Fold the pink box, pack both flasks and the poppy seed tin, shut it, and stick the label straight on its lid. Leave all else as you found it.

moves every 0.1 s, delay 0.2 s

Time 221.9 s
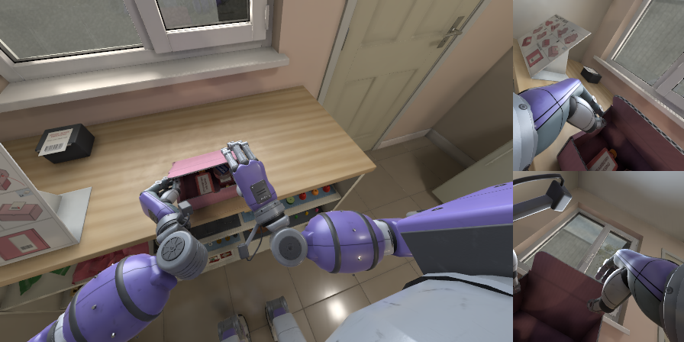C555 R481586316449530581483405525044t515517625i521576625m503577626r487577622e585589276 L442603314504538593599508493000t516463625i521448626m504449625r488452621e410593220 E482554

hold
hold
hold
hold
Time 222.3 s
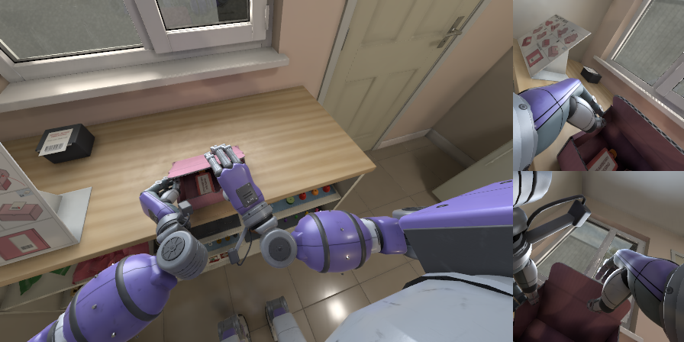C555 R474586313444530577482405524044t515517625i521576625m503577626r487577622e581590277 L442604314504538593599508493000t516463625i521448626m504449625r488452621e410593220 E482554

R501501501
R501501502
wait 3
R500500501t500506500i500495500m501494500r500494500 L502503501t500491497i499507498m500501500
R500500502 Lt500499500i500501500m500501500
R499500502i500495500m500494500r500494500 L501502500t500501500i500499500m500499500r500499500
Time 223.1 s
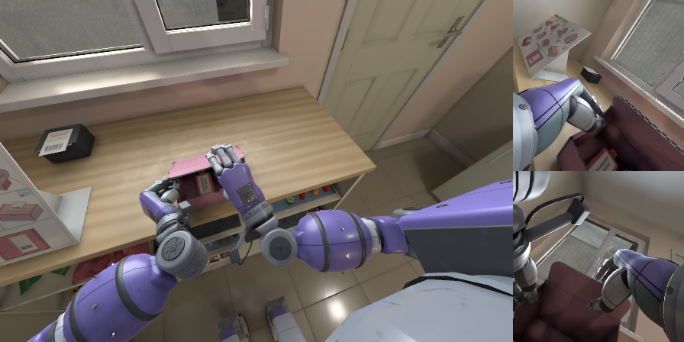C555 R474586313444530577482405524044t515517625i521576625m504576626r487577622e581590277 L442604314504538593599508492000t516463625i521448626m504449625r488452621e410593220 E482554

R499500502t500505500i500495500m500494500r500494500 Lt500501500i500497501m500498500r500498500
R499500503t500504500i500496500m500494500r500494500 L501502500t500502500i500494501m500497500r500497500
Rt500504500i500495500m500494500r500494500 Lt500502499i500495500m500497500r500496500
R499499502t500505500i500495500m500494500r500494500 L500501499t500507499i500489498m500490499r500489500
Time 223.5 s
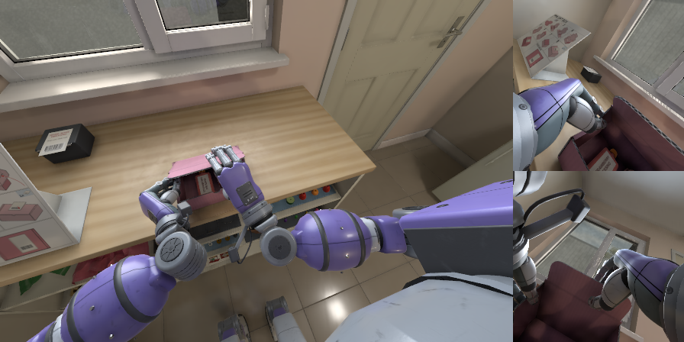C555 R474586314444530577482405524029t515524625i521569625m504568626r487568622e581590277 L442604314505538592599507492004t516465625i521446627m503448625r488450621e409593220 E482554

R499499502t500505500i500495500m500494500r500494500 L500499497t500512499i500482496m500487499r500484501
Rt500505500i500498500m500494500r500494500 L499492487t499515500i500480496m500483500r500481501
Rt500505500i500501500m500494500r500494500 L495485477499501501500t499517500i500482499m501484500r500481500e491495481
Rt500505500m500499499r500494500 L484484479496505503500t500517500i500485501m501483500r499481500e480486475
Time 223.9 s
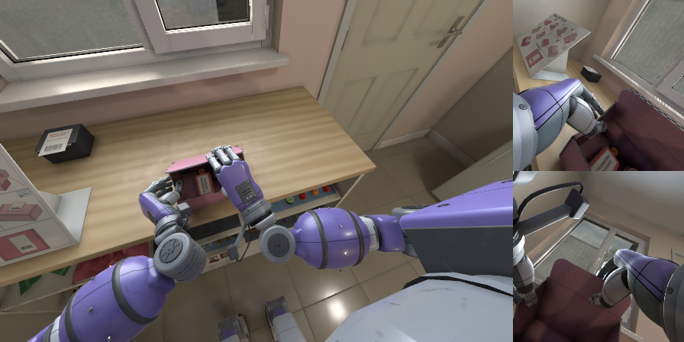C555 R474586315444530577482405524017t515530625i521564625m504561626r487561622e581590278 L443603312505539592599507491025t516474624i521433624m503436625r488437622e408592218 E482554

Rt499505500r500494499 L476486488491510506500t500518500i500486501m500481500r500485500
Rt499505500r500499499 L477487502486515509500t500514500i500488501m500484501r500485500
Rt500506500 L483488515483519511500t500507500
Rt500506500 L487490520482521512500m500496500
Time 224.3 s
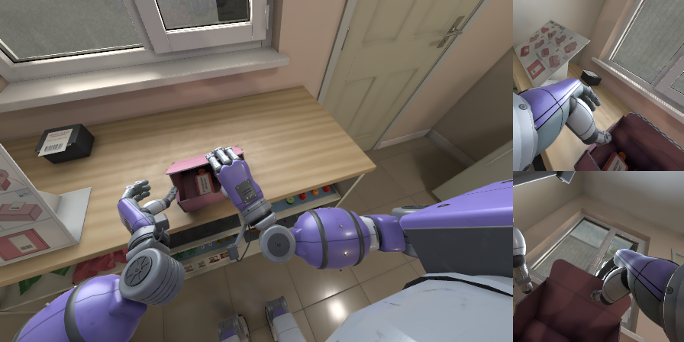C555 R474586315444530577482405524011t515536625i521565625m504559625r487555622e581590278 L436597305512549587597512480068t515496624i521412625m504414625r488414622e396582211 E482554

Rt500502499i500499500r500501500 L488491520482521512500i500499500
Rt501510496i500493498m500496499r501499500 L487491520481521512500
Rt503521490i499486496m500492497r501497499 L487490521481521512500e483465518
Rt504532483i499480493m500489496r501495498 L489490521481521512500e488470521
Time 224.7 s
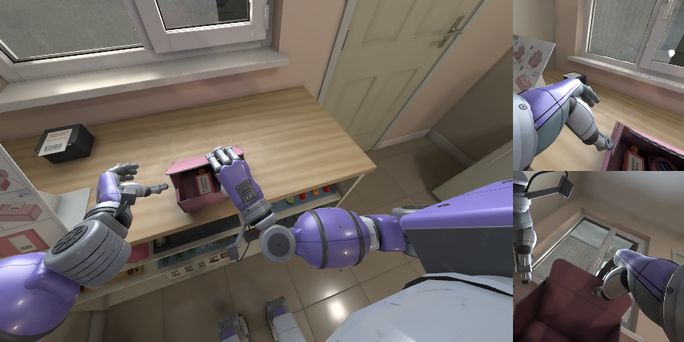C555 R474586315444530577482405524005t515541624i521564625m504559625r487556622e581590278 L431594312525573564583519447078t515500624i521407625m504407625r488407622e385566216 E482554

Rt504531482i499483493m501489495r500494498 L490491521481521512500e493476524
Rt504529483 L491492521481521512500
Rt504529483i500483493 L492492521482522512500
Rr501493497 L498494522483523513500
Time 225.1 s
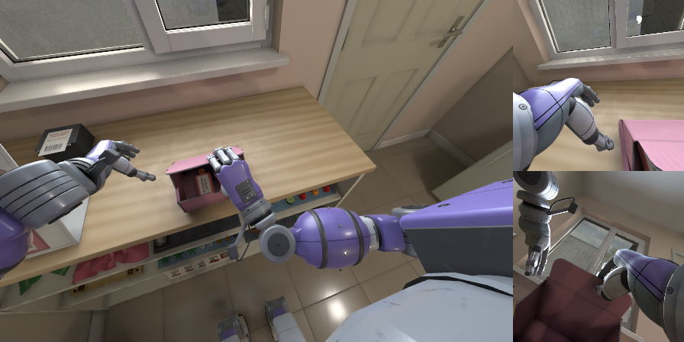C555 R474586315444530577482405524000t516546622i520559624m504557625r487555622e581590278 L425590320525591533559513420078t515500624i521407625m504407625r488407622e382555226 E482554

Rr501494497 L505499521484523512500
L514504523485524512500
L521508524486526512500
L526511523488526511500
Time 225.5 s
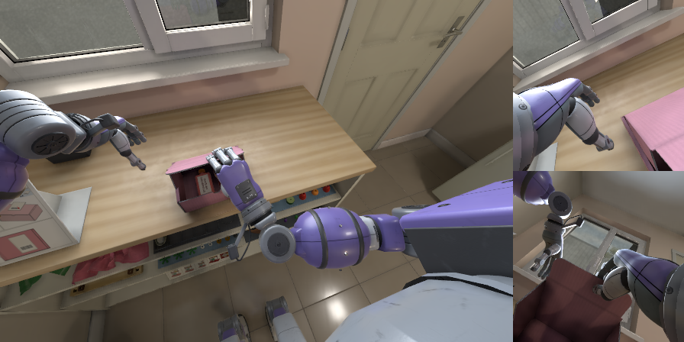C555 R474586315444530577482405524000t516546622i522559624m505557625r487555621e581590278 L425589329514599502528498404078t515500624i521407625m504407625r488407622e386552243 E482554

L528512521489526511500
L528513520488526511500
L527513519488526511500
L527514517489526511500
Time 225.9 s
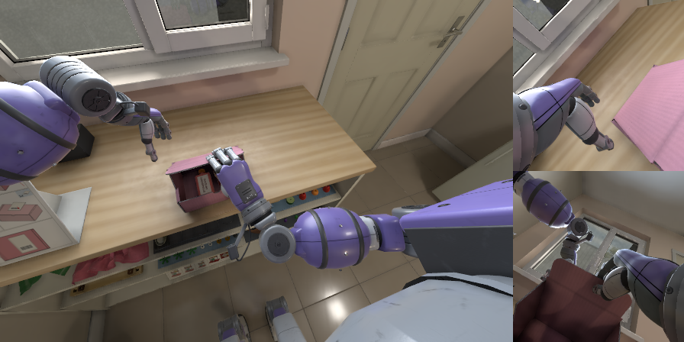C555 R474586315444530577482405524000t516546622i522559624m505557625r487555621e581590278 L435594338493598481491481402078t515500624i521407625m504407625r488407622e398550262 E482554

L526514516489526510500
L526514514489526510500
L524515512489524510500
Rt503528483m500489494 L517517505493517507500
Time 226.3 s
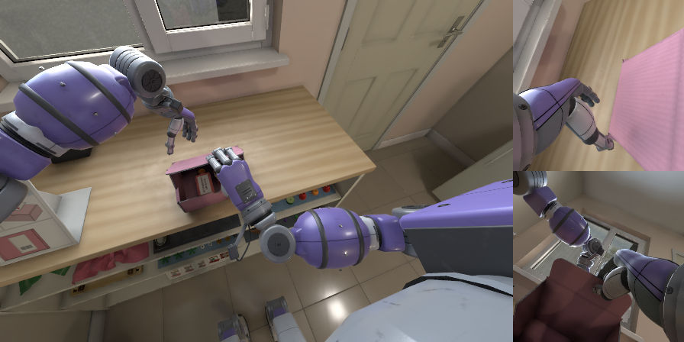C555 R474586315444530577482405524000t516546622i522559624m505557625r487555621e581590278 L446599345469591471459460418078t515500624i521407625m504407625r488407622e415548277 E482554

L510519499497509504500e514503506
L503519495
R500501500501500501500 L502515495500500500500
R500503499506501505500 L501509496
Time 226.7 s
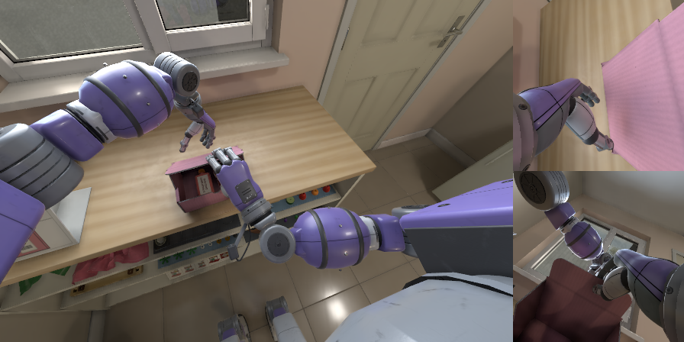C555 R474586315444530577482405524000t516546622i522559624m504557625r487555621e581590278 L452607347454584471448448432078t515500624i521407625m504407625r488407622e423549282 E482554

R500504499511502508500t502528484
R500506499514503510500
R500506499514503510500
R500506499514502510500 L500501500
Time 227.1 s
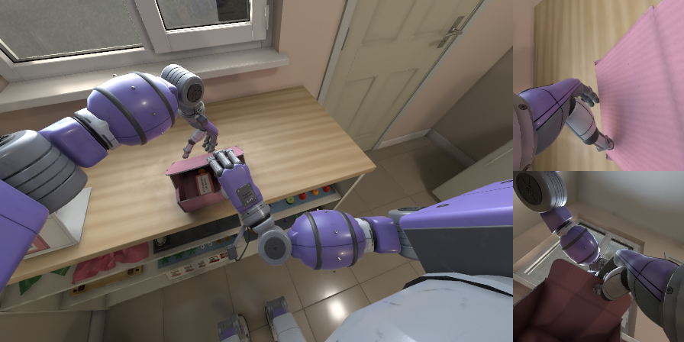C555 R474587315444517581490401514000t516546622i522559624m504557625r487556622e577592277 L452610345455584471448448432078t515500624i521407625m504407625r488407622e423550281 E482554

R500506499514502510500
R500507500511502508500
R499508501507502505500t502527485m500488494r502491496
R499509503504503503500
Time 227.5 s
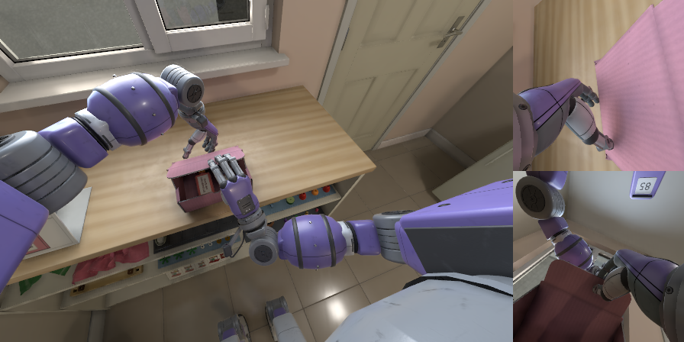C555 R474589314446492584504400493000t516546622i522560624m504557625r487557622e570595276 L452610345455584471448449432078t515500624i521407625m504407625r488407622e423551281 E482554

R499510504502503501500
R499510505501503501500
R499510506500503501500
R498510507
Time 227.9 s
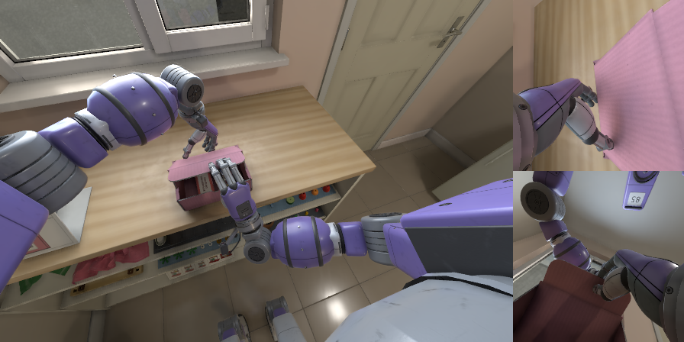C555 R474591314448484584507401486000t516547622i522560624m503558625r488558622e566597276 L452610346455584471448449432079t515500624i520405625m504407625r488407622e423551281 E482554

R498511509499503500500t502525486i498482492m501486493 Li502503501
R498511510500503501500 Li503505501
R498511511500503501500t504528484m502488495r500493497 Li503507501
R497511513499503500500 Li506509502
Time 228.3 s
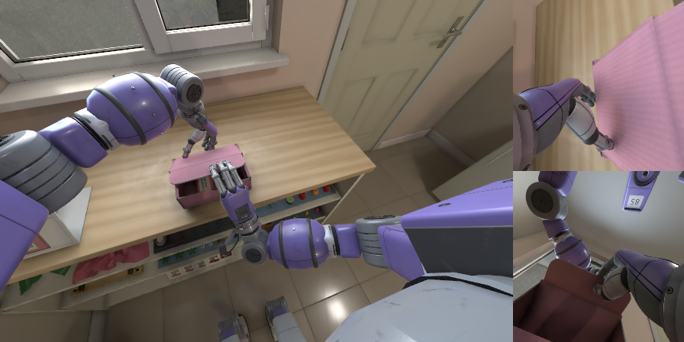C555 R473594315451482585508402485000t515548622i521560624m503558625r488559623e563598275 L452610346455585471449449431081t515500624i517401624m504407625r488407622e423550281 E482554

R497511514498503500500 Li507510502
R497509513 Li507512502
Li508514502
Li506513502
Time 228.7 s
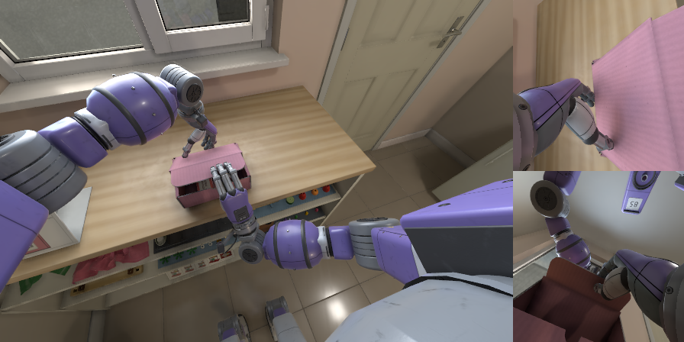C555 R473597316454480586509402483000t515549622i520560624m505560626r487561623e560599275 L452610346455585471449449430081t515500624i517401624m504407625r488407622e423550282 E482554

Rt505530482i500484494r501492497 Li506513502
Lt501498500i506513501
Lt502497500i506514501
Li506514501
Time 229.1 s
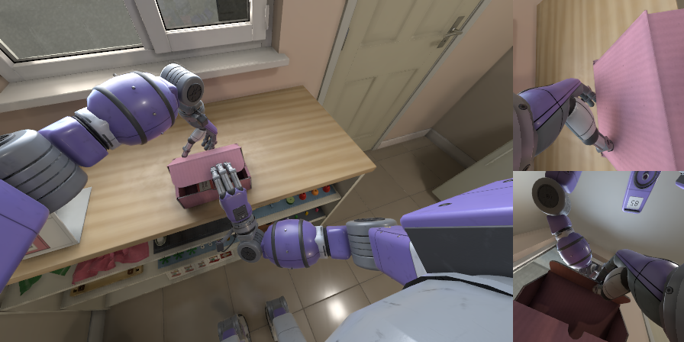C555 R472598317454481587509402483000t515547623i521558624m505560626r487560623e560599274 L452610346455584471449449431081t514502624i520404625m504407625r488407622e423550281 E482554

Li505514502
L502501496t502497501
Li504515501
Rt505531481i498486495m499487495r501493497 Li504515501
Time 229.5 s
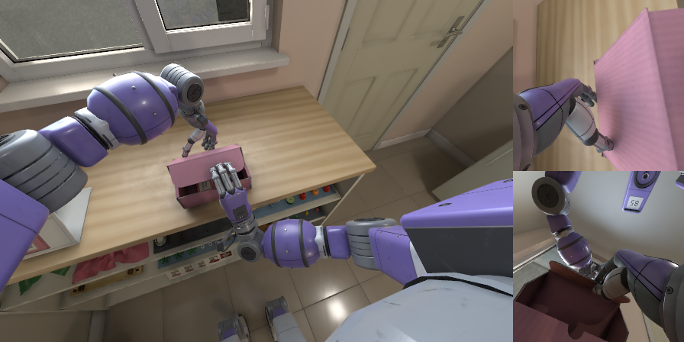C555 R472598317454481587509402483000t516546623i522558624m505560626r487560623e560599274 L452610346455584471449449431080t514500624i521405625m504407625r488407622e423550281 E482554

Rt501507496i500499500m500499500r500499500 Li504515501
Rt498481502i501500500r500499500 Li504515501
Rt496472504m501499500 Lt502498500
Rt496467503r500499500
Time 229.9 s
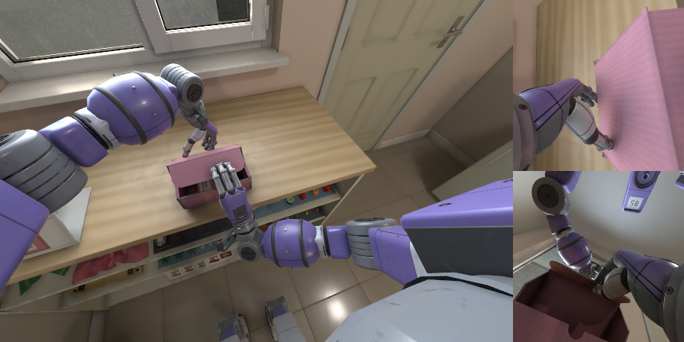C555 R472598317454481587509402483000t515546623i521558624m504560626r487561623e560599274 L452610346455584471449449431078t515500625i522406625m504407625r488407622e423550281 E482554

Rt495466500 Li502510500
Rt496475498 Li501509500
Rt498488498 Lt501500500i501508500
Rt499498499 Li501507500
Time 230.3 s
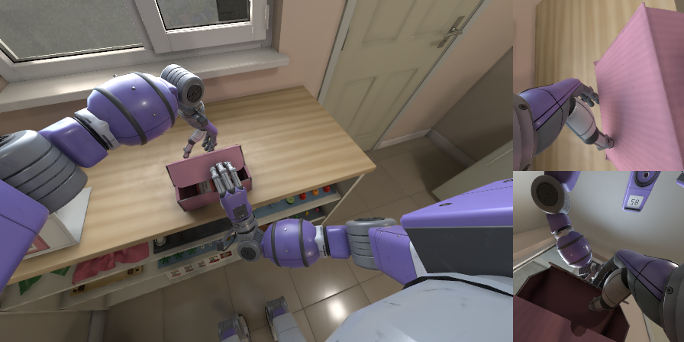C555 R472598317454481587509402484039t510506626i522558624m505561626r487561623e560599274 L452610346455584471449449431074t516498624i523411626m504407625r488407622e423550281 E482554

Rt500502500 Lt500501500i500506500
Li500505500
Li500504500
Rm500498499 Lt500502500
Li501503500
R500501502498501498500 Li501503500
R501500502492502496500 L501500499i501502500
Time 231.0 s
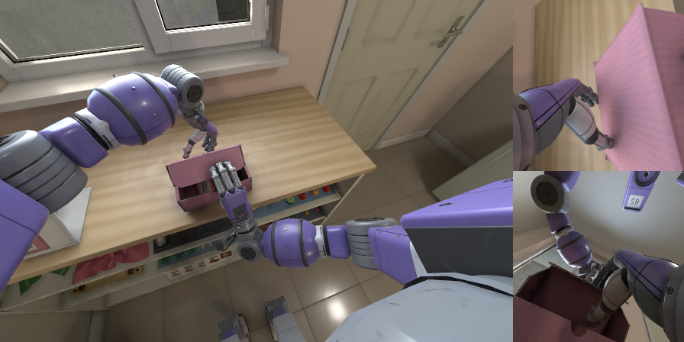C555 R472598317454481587509402484045t509500625i522558624m505561626r487561623e560599275 L452610346455584471448448432076t515499624i522410626m504407625r488407622e423551281 E482554

R501498501486502494500 L501501499i500502500
R501497501484503492500r500499499 L501502499i500501500
R501498501484503492500i500501500 Lt500499500
R501498502484503492500 Li501500500
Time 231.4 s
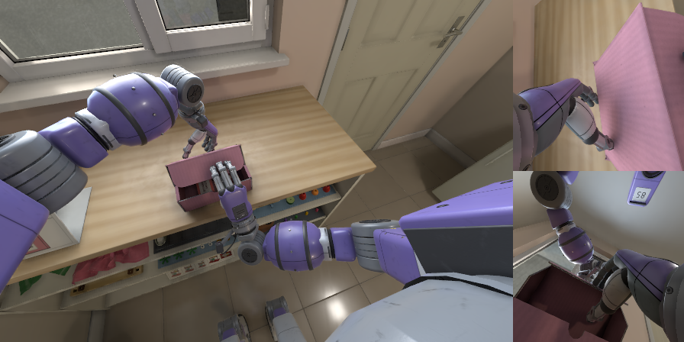C555 R473598317455495589503400496045t509500625i522558624m505561626r487561623e565599272 L452610346455584471448449432077t515500624i521409626m504407625r488407622e423551281 E482554

R501498502484502492500i499500500m500498500 L500503500
R501500503483501492500e511498497 Li501500500
R500502505483500492500i500499500 L501503500i501499500
R499503506483500493500 L501504500t502498500
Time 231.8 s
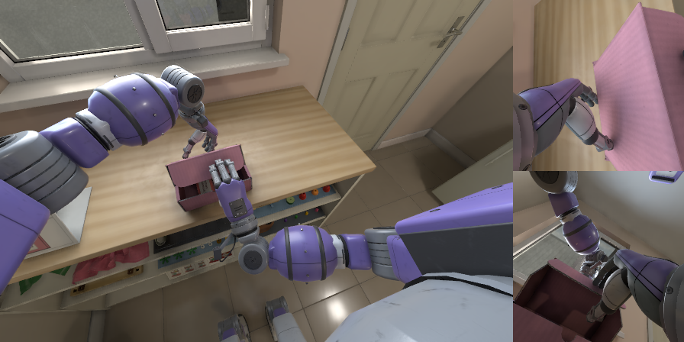C555 R473597317459520589492402519045t509500625i522559624m506562626r487560622e570599270 L452611346455584471448448432078t514501624i521409625m504407625r488407622e424551281 E482554

R499503506483500493500 L500504500500499500500i501498500
R499503505484500492500 Li501497500
R499503505484499493500 L500504500
R500508502487499495500 L500506500i501498500
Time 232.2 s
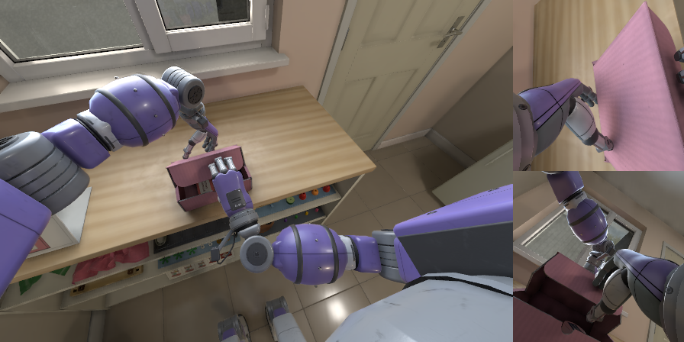C555 R473598318463542583483409538044t509500625i522558624m506559625r487560622e571599269 L452611346455584471448449431078t514501624i521409625m504407625r488407622e424551281 E482554

R501513499491499496500 L500508500t502497501i501498500
R501516498493500496500 L500510500
R501516498494500497500e501499500 L500510500
R501516499497500499500 L499510499t502495501
